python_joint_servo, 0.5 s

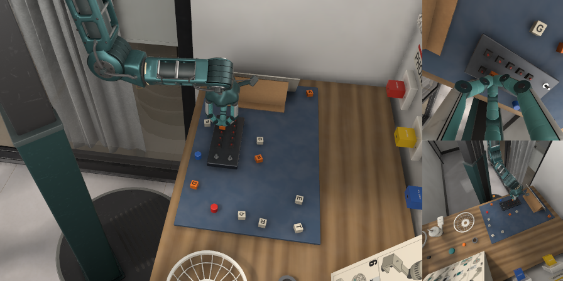R joints 41 -1 95 40 -93 92, 347 -138 59, 1 0 -100, -65 -76 0, 0, tips 0 -6 153, 6 4 153, -6 4 153. Torso joints 811. Base. Camera -122 -846 932, 34 57 -75, 85 -53 -1
arm.servo_j([0.717, -0.020, 1.665, 0.703, -1.629, 1.605])
arm.gripper.move(0.000)
arm.move_thumb(0.000, -0.006, 0.153)
arm.move_index(0.006, 0.004, 0.153)
arm.move_middle(-0.006, 0.004, 0.153)
torso.move(0.811)
base.move(0.000, 0.000, 0.000)

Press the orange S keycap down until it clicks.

arm.servo_j([0.717, -0.018, 1.634, 0.696, -1.615, 1.593])
arm.gripper.move(0.044)
arm.move_thumb(0.000, 0.025, 0.130)
arm.move_index(-0.029, -0.017, 0.118)
arm.move_middle(0.029, -0.016, 0.119)
torso.move(0.810)
